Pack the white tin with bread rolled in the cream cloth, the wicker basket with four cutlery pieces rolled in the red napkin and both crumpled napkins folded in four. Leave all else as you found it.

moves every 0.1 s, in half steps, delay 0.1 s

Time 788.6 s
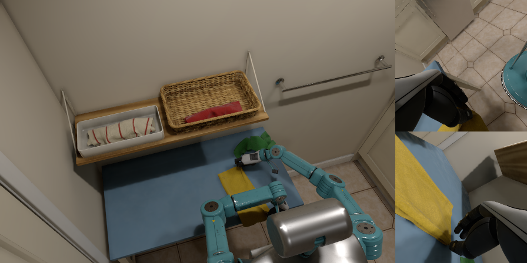C552 R545840456468591526405470489016t515531624i521562625m504562625e630792396 L575840385458590487414457474015t515469624i521438626m504438625e505787366

R507482504498504499500i500501500m500501500 L499486481501498496500
R512476503500508500500t500499500m500501500 L492476483503496490500t500502500i500499500m500498500
R514470502500510500500 L486468482504494485500t500501500m500499500
R518464501500512500500t500498500i500502500m500502500 L478462481506492479500t500502500i500498500m500498500
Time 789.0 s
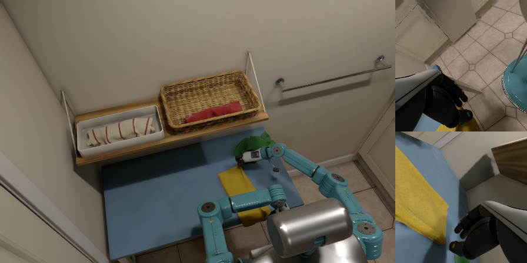C552 R547835456470591527405470494018t515530624i521563625m504563625e634790397 L574836381465593488412463470018t515470625i521437626m504436625e499788365

R520460502500514500500m500502500 L476458483506490477500
R516472500500512500500 L480470488504492485500
L491488493502498494500
R502498499 L498498499501500498500
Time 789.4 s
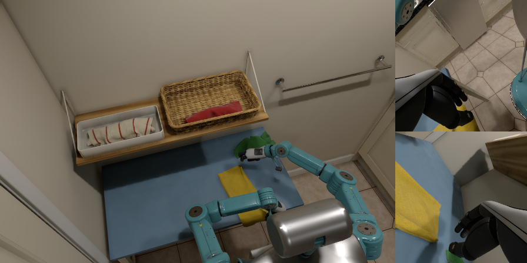C552 R551829457472591529405470501021t515529624i521565625m504565625e640787398 L570830378476597490410474465021t515471625i521435626m504435625e490789362

R500500500
hold
hold
R520496487498500501500t500499500i500501500m500501500 L488500492504496495500
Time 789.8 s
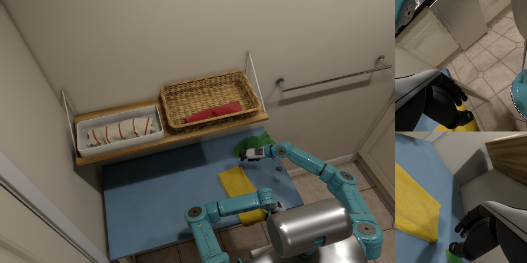C552 R551829457472591529405470501022t515529624i521565625m504565625e640787398 L570830378477597490410475465021t515471625i521435626m504435625e490789362

R540492474496500505500t500498500i500502500m500502500 L475500485506494487500t500502500i500498500m500498500
R548490468496502507500e569500484 L466500480507492483500
R546492467495502509500t500498500i500502500m500502500 L466500482509492482500
R548492468495502509500 L465500484509492482500
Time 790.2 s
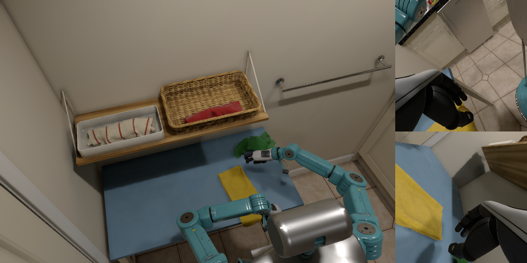C552 R559827450468591527406466503025t515527624i521567625m504567625e653788394 L565830375488599495410487459025t514473625i521433626m504433625e479792355

R548492468495500509500t500498500i500502500 L466500482509492482500t501502500i500499500m500499500
R549492464495500509500i500501500m500501500 L464500480509492482500e439508444
R550496462495502509500t500498500i500502500m500502500 L462502479509490482500i500498500m500498500
R551496460495502511500i500501500 L462502479512490480500t500501500
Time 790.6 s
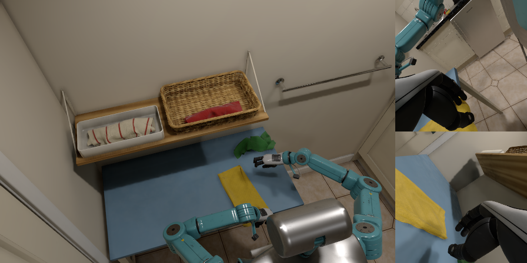C552 R570825443462589525409460505029t515525624i521569625m504569625e666788388 L558830371502600501412502453027t515475625i521432626m504432625e466795343

R549496458494502513500t500498500i500502500m500502500 L462502479512490478500t500501500m500498500
R548496455494502513500 L460502481512490478500i500499500
R546496455494502513500t501498500i500502500m500502500 L460502481514490479500t500502500i500499500m500499500
R543498452494502513500 L462502481515490477500i500499500m500499500
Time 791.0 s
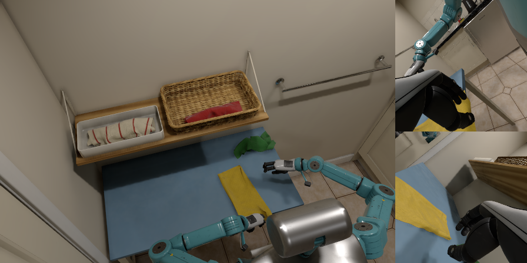C552 R580824433454586523413452508033t515523624i521571625m504571625e678788378 L550830367517598512418521447030t515476624i521431626m504430625e454796324

R539500449494504515500t500498500i500502500m500502500 L466504482515490477500t500502500i500498500m500499500
R534500443494504515500e546492448 L467504483517488478500m500499500
R529502440495504517500t500498500i500502500m500502500e540494447 L471504486519488476500t500502500i500498500m500498500
R524506436495504517500 L475504487519488476500
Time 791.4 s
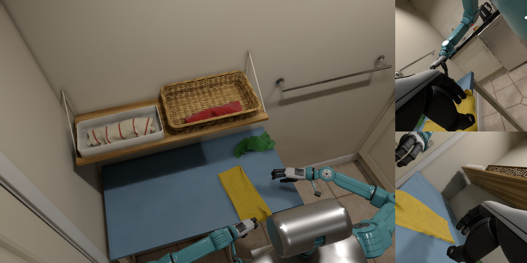C552 R587824422446581521419443513037t515521624i521573625m504573625e687787367 L544830364532591525427541445034t515477624i521428626m504429626e447793305

R521510431497504520500t500498500 L478504488519488476500
R520512429498506522500i500501500 L486506492519490476500t500501500
R518516426500506523500t500498500i500501500m500501500 L491506493519490476500t500501500i500499500m500499500
R516518428500508521500i500501500 L495508496519490478500t500501500
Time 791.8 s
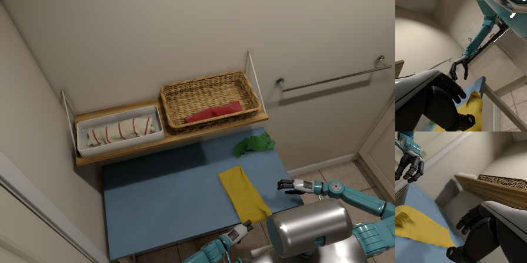C552 R590826407435572522429431517040t515519624i521574625m504574625e692792350 L541831363544580540440560447036t515479624i521428626m504427626e448794289

R515520431502508521500t500498500i500502500m500502500e486564378 L495512496519490478500t500502500i500499500m500499500
R511522437502508523500e466572370 L495516496520488479500
R510526443502508521500t500498500m500502500e452566375 L495520496520488481500i500499500m500499500
R506524450505510520500e446550394 L496520499519488483500
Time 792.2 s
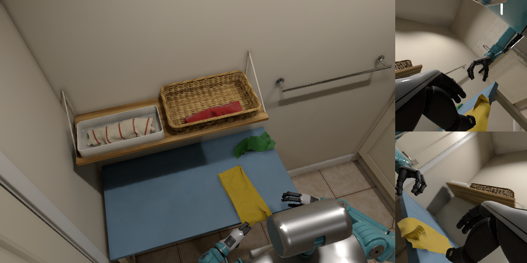C552 R593830394425560528443420519044t515518624i521576625m504576625e686806324 L540833363552566554455575452039t515480624i521426626m504426626e458803274

R501524459505508520500t500498500i500502500m501502500 L498522501519488483500t500501500i500499500m500499500
R496524470505506520500 L498522501519488483500
R492522477505506520500t500498500 L498524501519488484500i500499500m500499500
R489522480505506518500m500501500 L495524503518490486500
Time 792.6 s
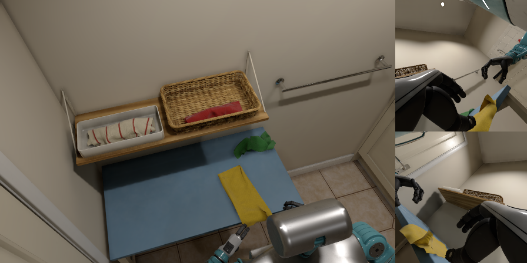C552 R592834387419548535456412519047t515516624i521578625m505578625e675813309 L539837364554551567468586461040t515481624i521425626m504425626e470811265

R489524480505506518500i500501500 L497522503518490488500
R488526482506506516500 L496522505518490488500
R488524484506506514500t501498500i500502500m500501500 L499522504516490488500t500501500i500499500m500499500
R487524488506506514500e443522480 L499522504515492490500
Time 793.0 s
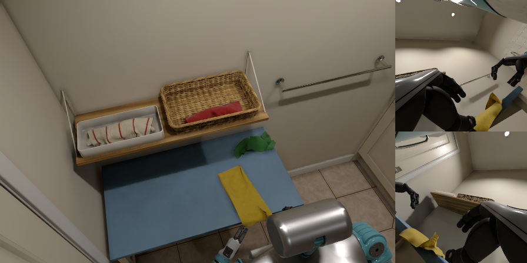C552 R589838383416536541468407516049t515515624i522579625m504579626e664818303 L538841365553536577479593470041t515481624i521425626m504425626e480816264

R485524487508506515500m500502500e440524483 L499520504515492492500
R483526487508504515500t500499500e446520491 L498520506515492492500
R484524489507504512500t500499500i500501500 L498520506513492491500t501501500
R484524491507506512500 L498520506513494491500
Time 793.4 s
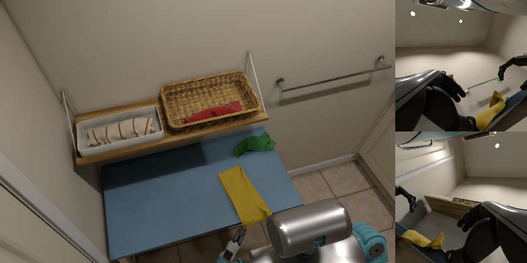C552 R586843381414524546479403512052t515513624i522580625m504581626e653822301 L538845366550524583487597480043t515482624i521424626m504424626e488821266

R484522491507506512500 L499518504512494493500
R489514495 L499510504507496496500
R496506499501500502500 L499504502
hold
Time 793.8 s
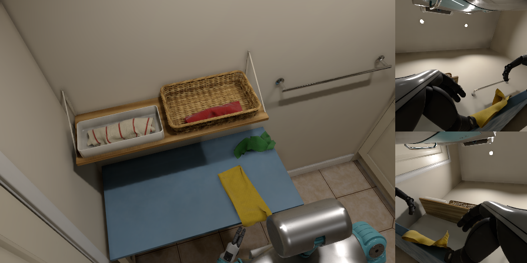C552 R584846380414518549485402509053t515513624i522581625m504581626e647824301 L538847367549518586491598485043t515482624i521424626m504424626e492823269

hold
L495502511503510497500
L490504522508518494500
L486508527508522494500
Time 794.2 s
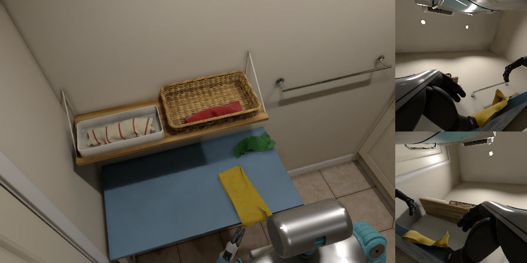C552 R584846380414518549485402509053t515513624i522581625m504581626e647824301 L537847369554514583492599488043t515482624i521424626m504424626e490825274

L487506523508520494500
L490504522505518495500
L492504521505514495500
L493504517503510497500
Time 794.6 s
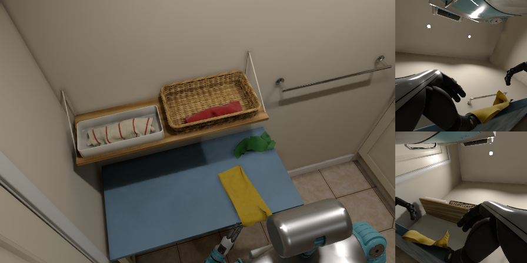C552 R584846380414518548485402509053t515513624i522581625m504581626e647824301 L535849374566507575495600494043t515482624i521424626m504424626e487826284

L496502515501506498500
L500500515
L504500514
L509500513
